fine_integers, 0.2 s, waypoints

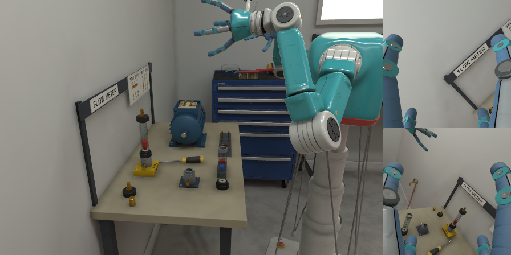R 345 -9 566, 29 95 -7, 89 -30 -35, 126, tips 0 -73 123, 72 0 123, 0 72 123, -72 0 123. L 371 485 603, 100 2 -7, 3 -99 14, 126, tips 0 73 123, 73 0 123, 0 -73 123, -73 0 123. Base. Camera 27 1284 628, 42 -84 -35, -90 -44 -2
34539,-949,56556,-15879,-7884,-11320,12610,0,-7256,12322,7236,0,12328,0,7236,12329,-7236,0,12328,37128,48543,60318,22334,1765,20770,12610,0,7274,12311,7281,0,12307,0,-7282,12307,-7281,0,12307,0,0,0

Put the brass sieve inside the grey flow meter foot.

34329,-948,56632,-15862,-7902,-11345,12610,0,-7253,12323,7235,0,12329,0,7235,12329,-7235,0,12329,36913,48545,60401,22302,1763,20804,12610,0,7274,12311,7281,0,12307,0,-7282,12307,-7282,0,12307,3181,-3,6
